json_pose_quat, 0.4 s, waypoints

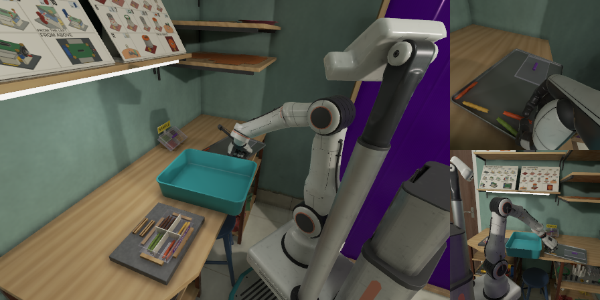R 621 -51 13, 32 22 -92, 39 -92 -9, 0, tips 25 53 155, 26 78 157, 9 62 95, -14 58 85, -30 58 76. Base. Camera -177 585 652, 69 -52 -49, -58 -81 4
{"arm": {"position": [0.621, -0.051, 0.013], "rotation": [0.081, -0.962, -0.188, -0.181], "gripper": 0.000, "thumb": [0.025, 0.053, 0.155], "index": [0.026, 0.078, 0.157], "middle": [0.009, 0.062, 0.095], "ring": [-0.014, 0.058, 0.085], "little": [-0.030, 0.058, 0.076]}, "base": [0.000, 0.000, 0.000]}

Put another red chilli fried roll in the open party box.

{"arm": {"position": [0.611, -0.028, 0.076], "rotation": [0.082, -0.960, -0.204, -0.174], "thumb": [0.025, 0.056, 0.153], "index": [0.027, 0.075, 0.156], "middle": [0.009, 0.063, 0.094], "ring": [-0.014, 0.059, 0.084]}}
